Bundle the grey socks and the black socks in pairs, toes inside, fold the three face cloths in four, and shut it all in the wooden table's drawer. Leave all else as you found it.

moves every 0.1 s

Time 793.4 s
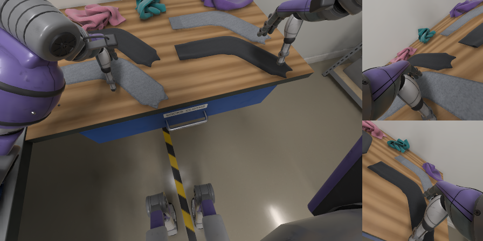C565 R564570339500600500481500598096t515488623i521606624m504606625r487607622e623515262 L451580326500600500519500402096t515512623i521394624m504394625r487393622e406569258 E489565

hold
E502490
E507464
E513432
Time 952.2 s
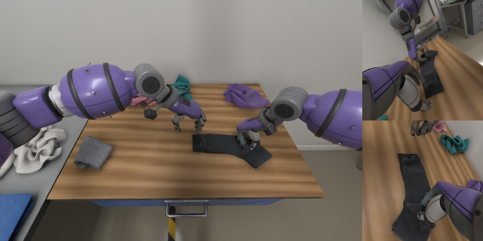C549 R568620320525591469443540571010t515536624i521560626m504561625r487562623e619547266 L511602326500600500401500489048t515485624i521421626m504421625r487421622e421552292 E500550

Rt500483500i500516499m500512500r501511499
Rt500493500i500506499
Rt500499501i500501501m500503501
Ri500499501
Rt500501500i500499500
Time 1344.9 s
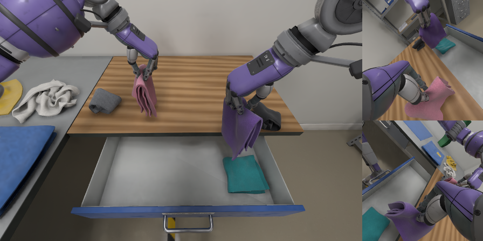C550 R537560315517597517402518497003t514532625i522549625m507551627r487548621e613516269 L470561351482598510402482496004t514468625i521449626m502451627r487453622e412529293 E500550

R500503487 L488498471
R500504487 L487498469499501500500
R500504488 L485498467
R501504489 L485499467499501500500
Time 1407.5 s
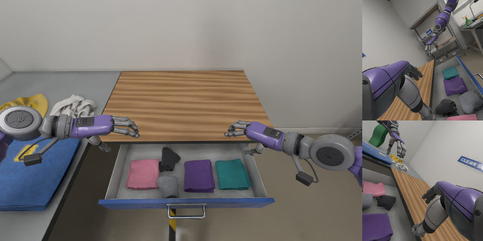C550 R547610312472592526432461563071t515508624i521599626m504588625r487590622e622549232 L450601309536593512413538469092t515507624i521399625m504400625r487399621e374551236 E500550

R492517490500509501500t500505500m500495500r500495500
R494517489501511501500t500504500m500495500r500495500
R496516489501512500500t500504500m500495500r500495500
R497517488501512500500t500503500m500495500r500495500
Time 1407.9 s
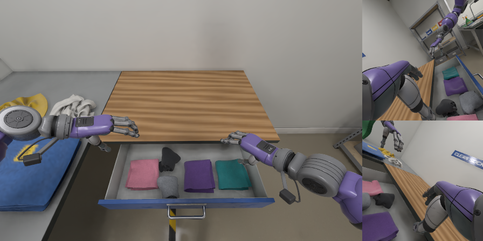C550 R544617306475592531444460573065t515513624i521603625m504582625r487584622e616564220 L450600309536593513413538469092t515507624i521399625m504400625r487399621e374551236 E500550

R497515489501511500500t500503500m500495500r500495500
R498515488501510500500t500503500m500495500r500495500
R499514486501508500500t500503500m500495500r500495500
R498514483500506500500t500503500m500495500r500495500
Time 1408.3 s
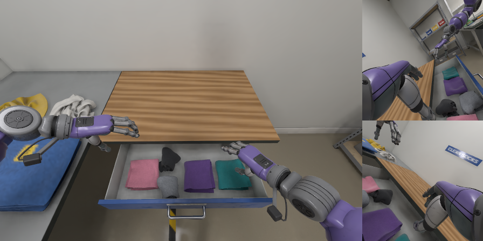C550 R544624301479591535455459579058t515516624i521603625m504575625r487578622e606577205 L450600309536593512413538469092t515507624i521399625m504400625r487399621e374551236 E500550

R498512481500505500500t500503500m500495500r500495500
R498511478501504500500m500496500r500495500
R497511475501504500500t500503500m500496500r500495500
R497510474501504500500m500496500r500495500
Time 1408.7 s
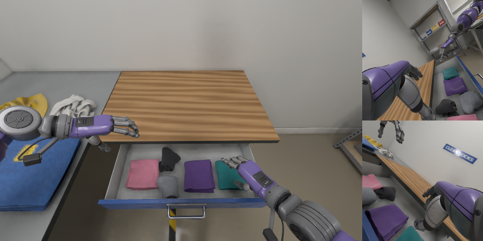C550 R542628291481591538460458581052t515519624i521603625m504570625r487571622e597579191 L450600309536593512413538469092t515507624i521399625m504400625r487399621e374551236 E500550

R498509473501503500500t500503500m500496500r500495500
R498510473500503500500t500503500m500496500r500495500
R497511472500504500500t500503500m500496500r500495500
R497510473501504500500t500503500m500496500r500495500
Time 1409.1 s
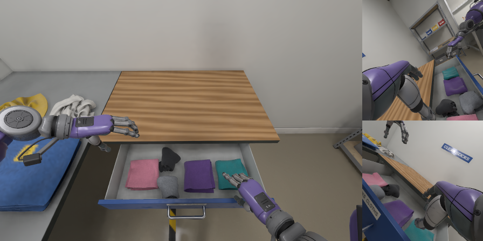C550 R541633279483590540465457583046t515523624i521603625m504564625r487565622e589576178 L450600309536593512413538469092t515507624i521399625m504400625r487399621e374551236 E500550

R498511474501503500500t500503500m500496500r500495500
R498512477500503501500t500503500m500496500r500495500
R498514479500504501500t500503500m500495500r500495500
R498515482501504500500t500503500m500495500r500495500
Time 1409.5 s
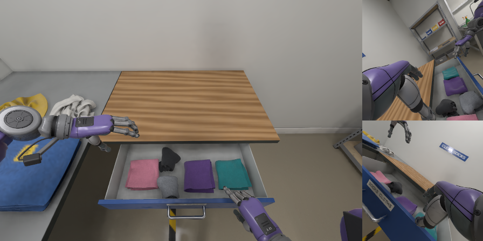C550 R541638269485590541469456584040t515526624i521603625m504559625r487558622e581572168 L450600309536593512413538469092t515507624i521399625m504400625r487399621e374551236 E500550

R498517484502502500500t500503500m500495500r500494500
R498520486502501501500t500503500m500495500r500494500
R498522488502502501500t500504500m500495500r500495500
R497523490502502501500t500504500m500495500
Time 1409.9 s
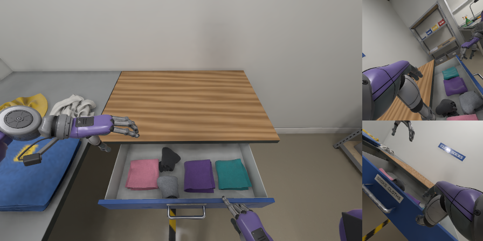C550 R540647263485588545473453584033t515530624i521603625m504553625r487552622e576572166 L450600309536593512413538469092t515507624i521399625m504400625r487399621e374551236 E500550

R496523491502501501500t500503500
R497520493502501501500t500504500
R498515496t500504500
R499510498501500500500t500504500
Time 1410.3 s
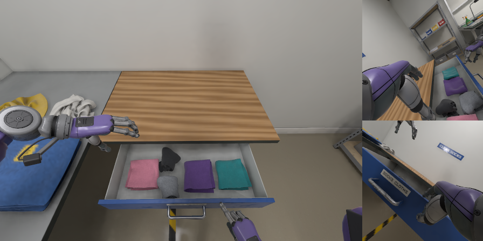C550 R539655261485587547474450583027t515535624i521603625m504550625r487551622e572576167 L450600309536593513413538469092t515507624i521399625m504400625r487399621e374551236 E500550

R500504499501500500500t500504500
R500501499t500504500
Rt500504500
Rt499504500
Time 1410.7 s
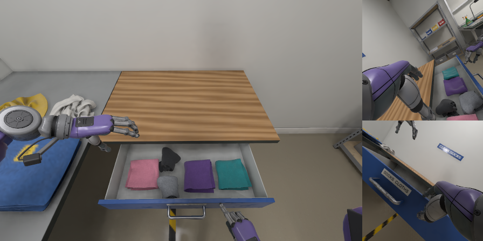C550 R539655260485586548474450582022t516539625i521603625m504550625r487551622e572576167 L450600309536593513413538469092t515507624i521399625m504400625r487399621e374551236 E500550

Rt499504500
Rt500502499i500498501r500516500
Rt501508497i499494502m500498499r500519500
Rt500502500i500497500m499500500r500496500
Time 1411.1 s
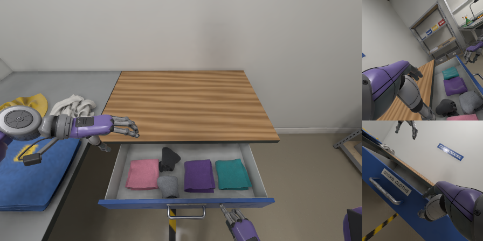C550 R539655260485586548474450582015t516544623i521599626m504550625r487566622e572576167 L450600309536593512413538469092t515507624i521399625m504400625r487399621e374551236 E500550

Ri500498500r500494500
Ri500501499
Ri500503498m501500500r501495499
Rr500494500
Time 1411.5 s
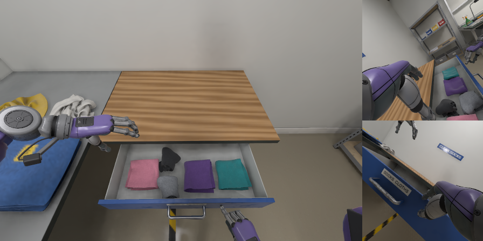C550 R539655260485586548474450582014t515543625i521595627m504551626r488554622e572576167 L450600309536593512413538469092t515507624i521399625m504400625r487399621e374551236 E500550

Ri500505498
Ri500506498
Rt500506497i500505499m500497499r500520499
Rt501514493i500499500m500495497
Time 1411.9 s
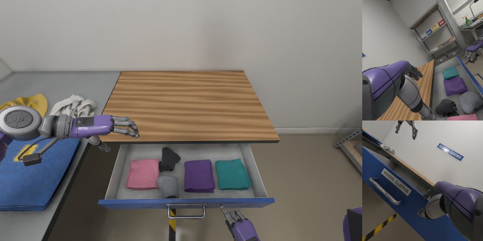C550 R539655260485586548474450582013t516546623i521597627m504550626r487562622e572576167 L450600309536593512413538469092t515507624i521399625m504400625r487399621e374551236 E500550

Rt502519491i500494501m500493496
Rt501515493
Rt500507497i500496501
Rt497483508i500508498m500505503r500498500
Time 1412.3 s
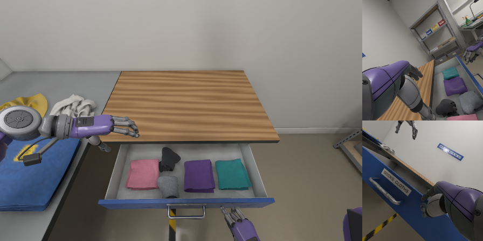C550 R539655260485586548474450582000t518561617i521591628m504545622r487571621e572576167 L450600309536593512413538469092t515507624i521399625m504400625r487399621e374551236 E500550

Rt497482508i500506497r500496500
Ri500506498
Ri500502498r500496500
Ri500498499r500496500
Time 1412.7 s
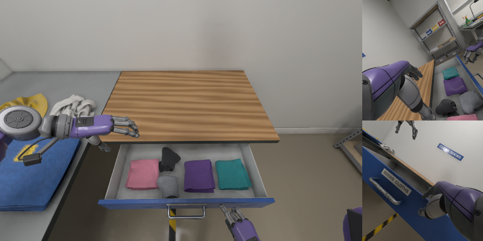C550 R539655260485586548474450582011t516547623i521597626m504548625r487566621e572576167 L450600309536593512413538469092t515507624i521399625m504400625r487399621e374551236 E500550

Rr500496500
Ri500495500r500496500
Ri500495500r500496500
Ri500495500r500496500
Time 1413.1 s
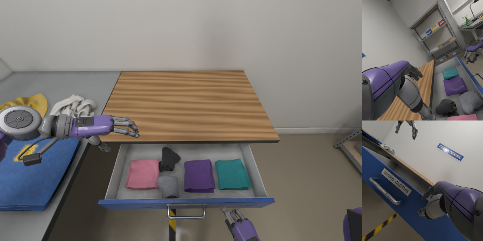C550 R539655260485586548474450582009t516546624i521591625m504549625r487561621e572576167 L450600309536593512413538469092t515507624i521399625m504400625r487399621e374551236 E500550

Ri500495500r500496500
Ri500495500r500496500
Rt499496501i500495500r500496500
Ri501495500r500496500
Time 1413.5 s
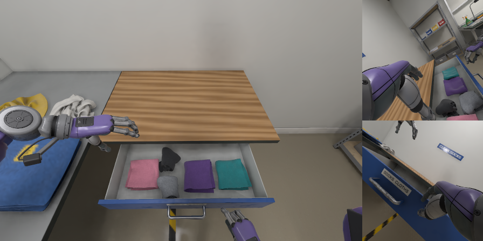C550 R539655260485586548474450582008t516544624i521585625m504549625r487556621e572576167 L450600309536593512413538469092t515507624i521399625m504400625r487399621e374551236 E500550

Ri501495500r500496500
Ri500495500r500496500
Rt499499500i500495500r500497500
Ri500495500
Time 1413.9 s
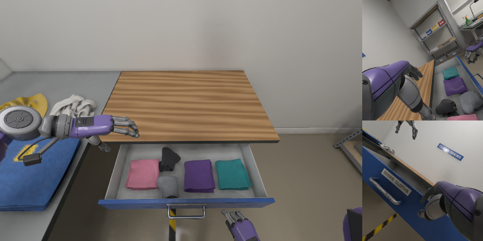C550 R539655260485586548474450582007t516542624i521578625m504550625r487552621e572576167 L450600309536593512413538469092t515507624i521399625m504400625r487399621e374551236 E500550

R500499499i500495500
R500499498i500495500
R500498497i500495500
R500497496i500495500
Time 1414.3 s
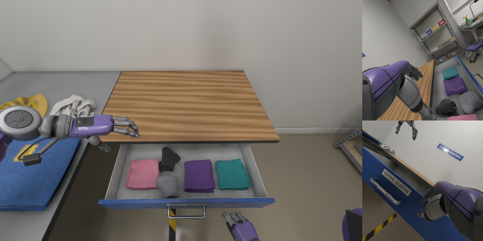C550 R539655259485586548474450583004t516542624i521572625m504550625r487551621e572576166 L450600309536593512413538469092t515507624i521399625m504400625r487399621e374551236 E500550

R500496496i500495500
R500496496i500495500
R500498496i500495500
R500498497i500495500
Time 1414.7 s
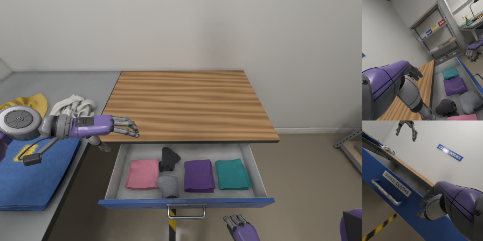C550 R539653258485587548474450583001t516542624i521565625m504550625r487551621e572574165 L450600309536593512413538469092t515507624i521399625m504400625r487399621e374551236 E500550

Ri500495500
Ri500495500
Ri500495500
Ri500495500
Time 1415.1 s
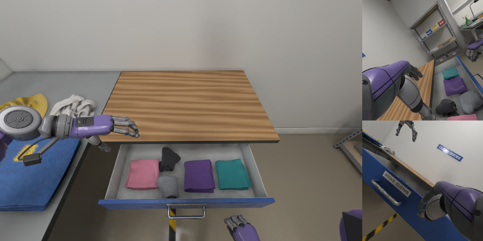C550 R539653257485586548474450583000t516542624i521559625m504550625r487551621e572573165 L450600309536593512413538469092t515507624i521399625m504400625r487399621e374551236 E500550

Ri500495500
Ri500495500
Ri500494500
Rt500503499i500498499m500499499
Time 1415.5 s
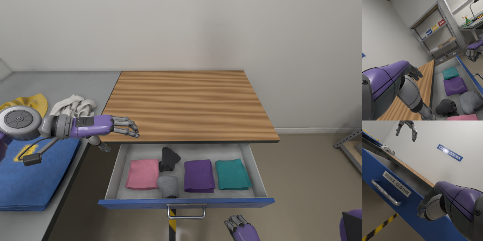C550 R539653257485586548474450582000t515541625i521553626m504550625r487551621e572573165 L450600309536593512413538469092t515507624i521399625m504400625r487399621e374551236 E500550

Rt501512496i499494497m500497498
Rt502520492i499491495m500495497
Rt502521491i499489495m500495497
R500503502
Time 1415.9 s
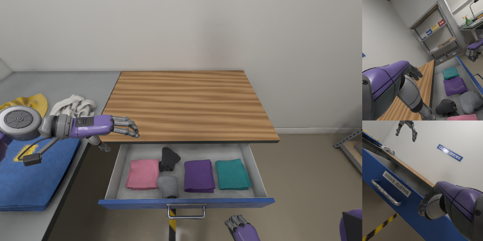C550 R539653258485586548474450582000t515546623i521554625m503549624r487551621e572573165 L450600309536593512413538469092t515507624i521399625m504400625r487399621e374551236 E500550

R500506503501500500500
R500509506502500501500
R499512508503500501500
R499512510504500501500
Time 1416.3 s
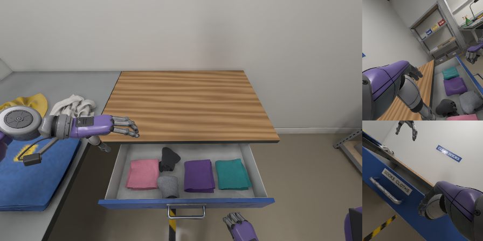C550 R538657261484584551475446581000t515547623i521554625m503549624r487551621e572577167 L450600309536593512413538469092t515507624i521399625m504400625r487399621e374551236 E500550

R499512511504500501500
R500509513504501501500
R499505513503501501500
R499504514503502501500
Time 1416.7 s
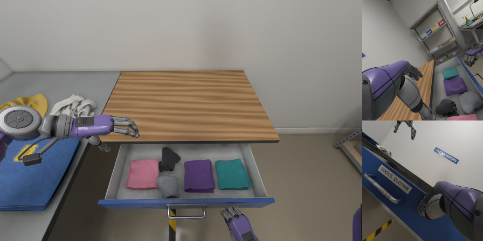C550 R538661267483581556477441578000t515547623i521554625m503549624r487551621e570583172 L450600309536593512413538469092t515507624i521399625m504400625r487399621e374551236 E500550

R500503515503502501500
R500502516503502501500
R500501517503502501500r500501501
R500501519503502501500m501496498
